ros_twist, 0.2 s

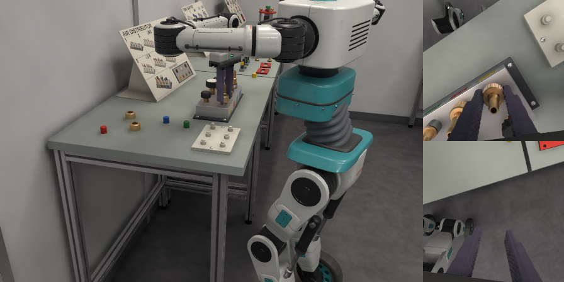R 299 -399 1028, 0 0 -100, -5 -100 0, 40. L 343 85 934, 0 0 -100, 2 100 0, 35. Base. Camera -395 1185 1390, 53 -73 -43, -81 -59 2

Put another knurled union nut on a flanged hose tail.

right_twist: {linear: {x: 0.000, y: 0.000, z: 0.000}, angular: {x: 0.00, y: 0.00, z: 0.00}}
right_gripper: {position: 0.040}
left_twist: {linear: {x: 0.000, y: 0.000, z: 0.000}, angular: {x: 0.00, y: 0.00, z: -1.94}}
left_gripper: {position: 0.022}
cmd_vel: {linear: {x: 0.000, y: 0.000}, angular: {z: 0.00}}
